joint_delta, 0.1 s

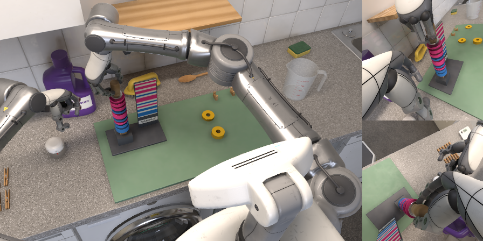R joints 106 18 -76 59 109 -86 -42, 691 84 301, 17 -43 -88, -21 86 -46, 26, tips 15 29 134, 26 70 135, 7 73 135, -11 45 62. L joints 71 72 -57 104 106 -58 7, 654 235 245, -18 -19 -97, -72 69 0, 23, tips 15 -23 122, 17 -78 124, 7 -48 80, -11 -44 71. Torso joints 797. Camera -78 221 1054, 57 -28 -77, -41 -91 3

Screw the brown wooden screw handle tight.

R513506460507481534781485t501520494i498490497m500490497r500501498 L500500500500500500501499t500500500i500500500m500500500r500500500
